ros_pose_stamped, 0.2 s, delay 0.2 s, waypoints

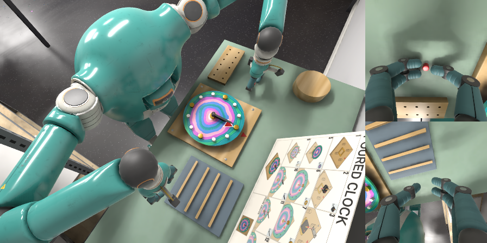R 384 -230 971, 1 1 -100, 0 -100 -1, 22, tips 0 -20 146, 12 19 147, -12 19 147. L 351 293 852, -1 0 -100, 16 -99 0, 16, tips 0 17 130, 12 -16 131, -12 -16 131. Base. Camera 531 -219 1594, -35 25 -90, 74 67 -10
right_pose: {position: {x: 0.3840, y: -0.2304, z: 0.9707}, orientation: {x: -1.000, y: -0.001, z: -0.005, w: 0.007}}
right_gripper: {position: 0.0218}
right_thumb: {thumb_x: 0.0000, thumb_y: -0.0200, thumb_z: 0.1457}
right_index: {index_x: 0.0115, index_y: 0.0191, index_z: 0.1469}
right_middle: {middle_x: -0.0115, middle_y: 0.0187, middle_z: 0.1468}
left_pose: {position: {x: 0.3512, y: 0.2929, z: 0.8523}, orientation: {x: 0.997, y: 0.082, z: -0.005, w: 0.001}}
left_gripper: {position: 0.0158}
left_thumb: {thumb_x: 0.0000, thumb_y: 0.0168, thumb_z: 0.1296}
left_index: {index_x: 0.0115, index_y: -0.0161, index_z: 0.1307}
left_middle: {middle_x: -0.0115, middle_y: -0.0160, middle_z: 0.1308}
base: {forward: 0.0000, left: 0.0000, turn_left: 0.000}

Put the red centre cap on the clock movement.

right_pose: {position: {x: 0.3838, y: -0.2296, z: 0.9705}, orientation: {x: -1.000, y: 0.000, z: -0.005, w: 0.007}}
right_gripper: {position: 0.0220}
right_thumb: {thumb_x: 0.0000, thumb_y: -0.0199, thumb_z: 0.1457}
right_index: {index_x: 0.0115, index_y: 0.0196, index_z: 0.1470}
right_middle: {middle_x: -0.0115, middle_y: 0.0186, middle_z: 0.1468}
left_pose: {position: {x: 0.3513, y: 0.2929, z: 0.8473}, orientation: {x: 0.997, y: 0.082, z: -0.005, w: 0.001}}
left_gripper: {position: 0.0066}
left_thumb: {thumb_x: 0.0000, thumb_y: 0.0117, thumb_z: 0.1293}
left_index: {index_x: 0.0115, index_y: -0.0110, index_z: 0.1302}
left_middle: {middle_x: -0.0115, middle_y: -0.0110, middle_z: 0.1304}
base: {forward: -0.0002, left: -0.0002, turn_left: 0.000}
